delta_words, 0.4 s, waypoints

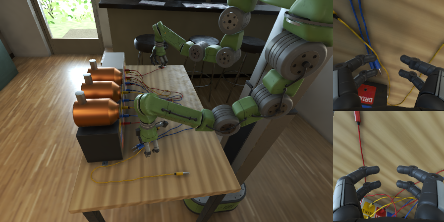R -22 574 1148, 1 100 0, 74 -1 -67, 34, tips 18 -25 131, 18 25 130, -18 25 130, -18 -25 131. L -46 636 468, -1 100 0, 40 0 -92, 47, tips 18 31 133, 18 -32 133, -18 -32 133, -18 31 132. Base. Camera 672, 4 66 75, 100 -6 0

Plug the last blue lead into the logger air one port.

R right 0 close 1t500500500i500500500m500501500r500499500 L left 10 down 7 away 5 cw 34 close 1t500500498i500501498m500502498r500498499 B500500500
